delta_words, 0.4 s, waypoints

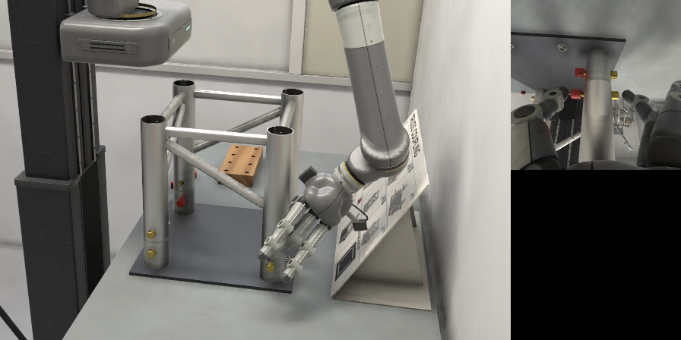R 71 678 1200, -67 74 8, -13 -1 -99, 96, tips 0 -61 175, 30 125 157, 0 59 178, -30 125 157. Base. Camera 775, 2 41 91, 100 -4 0

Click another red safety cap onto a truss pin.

R right 0 tipaway 0 close 11t500503500i500500500m500495500r500501500 B500500500
